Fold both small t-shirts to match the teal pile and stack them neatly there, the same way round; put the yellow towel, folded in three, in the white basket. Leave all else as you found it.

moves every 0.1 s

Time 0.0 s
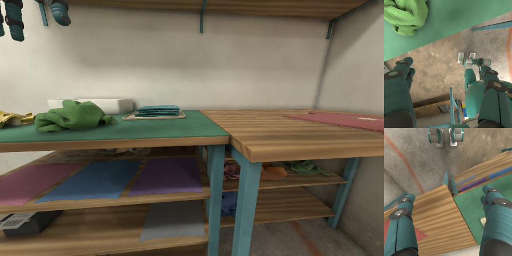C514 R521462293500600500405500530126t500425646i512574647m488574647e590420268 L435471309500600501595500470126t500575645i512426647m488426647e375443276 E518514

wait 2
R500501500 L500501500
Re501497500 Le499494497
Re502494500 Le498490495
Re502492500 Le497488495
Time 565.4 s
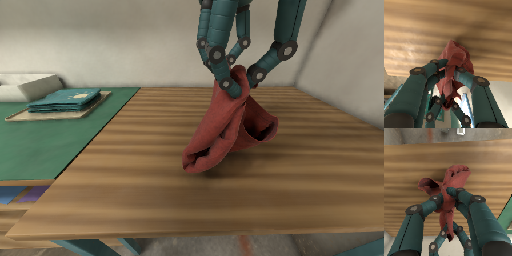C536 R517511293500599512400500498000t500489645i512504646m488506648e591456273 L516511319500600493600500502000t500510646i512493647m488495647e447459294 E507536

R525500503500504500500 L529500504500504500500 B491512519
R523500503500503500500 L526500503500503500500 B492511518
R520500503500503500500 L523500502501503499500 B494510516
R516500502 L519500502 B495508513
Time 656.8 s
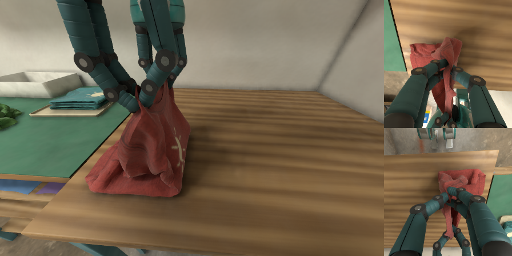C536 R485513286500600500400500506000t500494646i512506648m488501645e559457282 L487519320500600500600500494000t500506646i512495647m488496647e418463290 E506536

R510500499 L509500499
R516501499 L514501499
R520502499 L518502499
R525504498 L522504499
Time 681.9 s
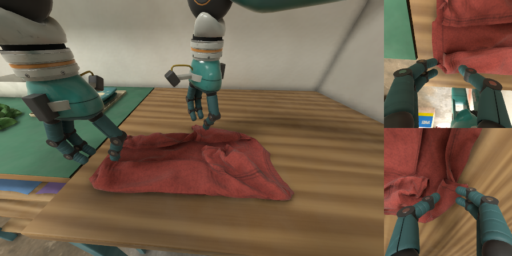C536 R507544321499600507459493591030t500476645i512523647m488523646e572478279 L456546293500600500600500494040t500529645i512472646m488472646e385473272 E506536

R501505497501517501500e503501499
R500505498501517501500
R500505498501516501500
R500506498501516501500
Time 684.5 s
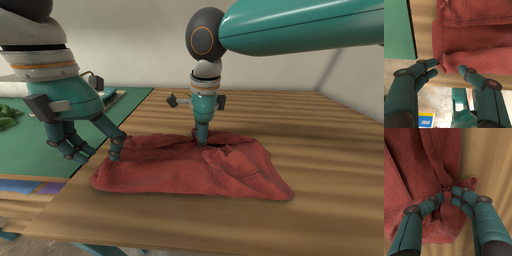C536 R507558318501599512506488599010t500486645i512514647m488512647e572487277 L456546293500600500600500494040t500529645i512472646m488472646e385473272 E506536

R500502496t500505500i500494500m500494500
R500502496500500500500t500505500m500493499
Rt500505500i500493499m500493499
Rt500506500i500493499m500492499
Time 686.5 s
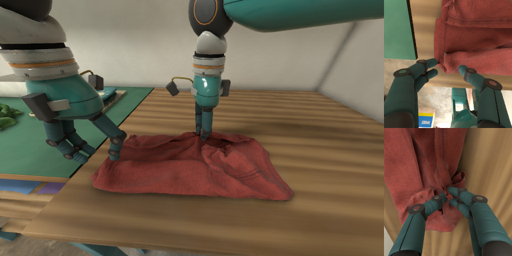C536 R509549315500600501494499600000t500493645i512507646m488507647e573482278 L456546293500600500600500494040t500529645i512472646m488472646e385473272 E506536

R504487492499487500500
R504490492499489500500
R503493494500492500500
R502495496500494500500
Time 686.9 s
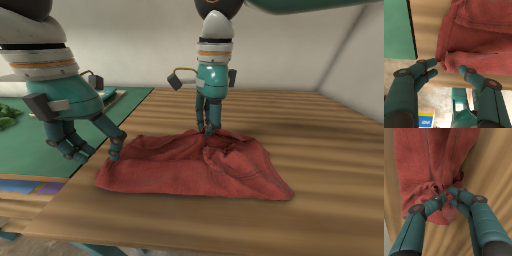C536 R510545312500600500478500598000t500493645i512507646m488507647e577479278 L456546293500600500600500494040t500529645i512472646m488472646e385473272 E506536

Ri500479489
R501499499
hold
hold
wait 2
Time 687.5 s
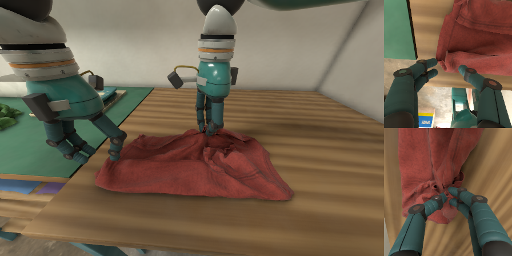C536 R511544311500600500476500597000t500493645i512507646m488506647e577479278 L456546293500600500600500494040t500529645i512472646m488472646e385473272 E506536

R499502502500502500500
R497504504500504500500
R496506506500507500500
R495508508500510500500
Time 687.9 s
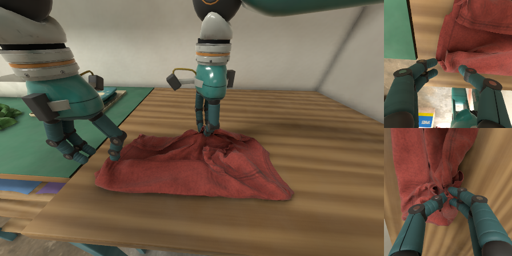C536 R509546313500600500483500599000t500493645i512507646m488507647e576480278 L456546293500600500600500494040t500529645i512472646m488472646e385473272 E506536

R494510510500512500500
R494512511501513500500
R495513511501511500500
R496514511500508500500
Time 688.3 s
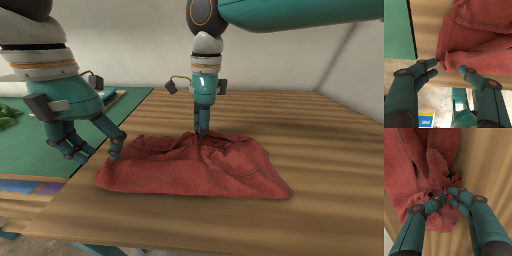C536 R507551318500600500500500600000t500493645i512507646m488507647e571483279 L456546293500600500600500494040t500529645i512472646m488472646e385473272 E506536

R497513509500506500500
R498511507500504500500
R499508505501503500500
R499506504500502500500
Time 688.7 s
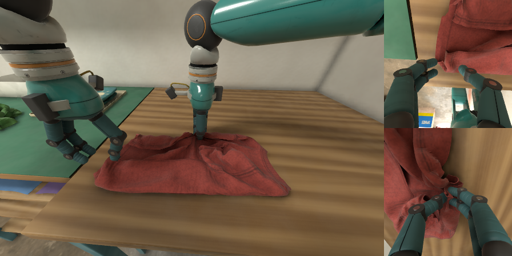C536 R506555320500600500506500600000t500493645i512507646m488507647e567485279 L456546293500600500600500493040t500529645i512472646m488472646e385473272 E506536

R499504502500501500500
L500500500
hold
hold
R500500501
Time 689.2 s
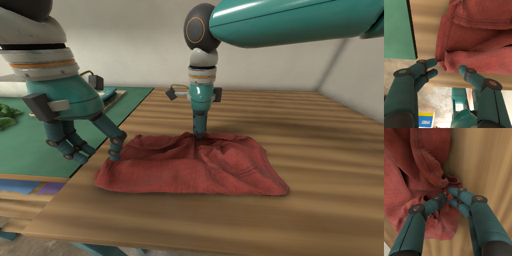C536 R506556321500600500506500600000t500493645i512507646m488507647e567486279 L456546293500600500600500494040t500529645i512472646m488472646e385473272 E506536

Rt500519488i500485492m500484491
R500500502t500500497i500502498m500501497
R500500503t500484500i500516500m500516499
R500500503t500480501i500519501m500520500
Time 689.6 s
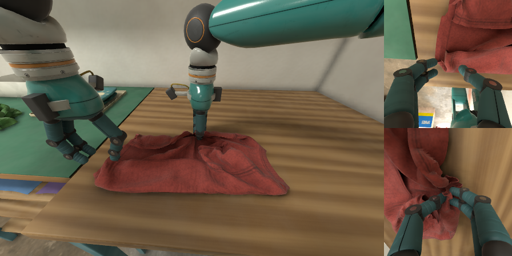C536 R506555322500600500507500600011t500486644i512514646m488513646e566486279 L456546293500600500600500494040t500529645i512472646m488472646e385473272 E506536

R500500503t500479501i500519501m500520501
R500499503t500490500i500509500m500510500
R500499504t500497500i500503500m500503500
Rt500501500
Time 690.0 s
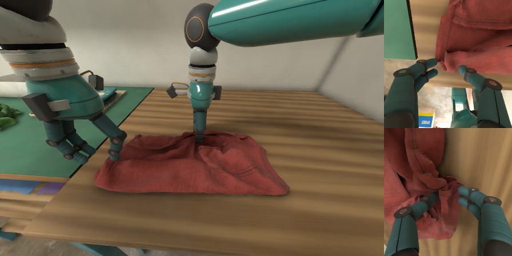C536 R506555323500600500506500600038t500471645i512527646m488527646e565485279 L456546293500600500600500494040t500529645i512472646m488472646e385473272 E506536

R500500502t500503500i500498500m500498500
R500500502t500507498i500494499m500494499
Rt500500501i500499500m500500501
R500500501t500499500i500501500m500501500
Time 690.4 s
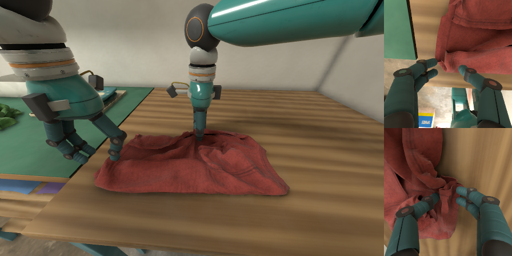C536 R506555324500600500506500600032t500475645i512524646m488524647e565485279 L456546293500600500600500494040t500529645i512472646m488472646e385473272 E506536

Rt500497501
hold
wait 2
R500498499t500498500i500502500m500502500
R500496499
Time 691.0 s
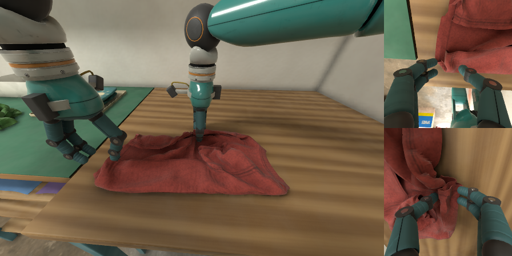C536 R506555324500600500506500600036t500473645i512526646m488526646e565485279 L456546293500600500600500494040t500529645i512472646m488472646e385473272 E506536

R500495499
R500495499e501494501
R500495500
R501495500
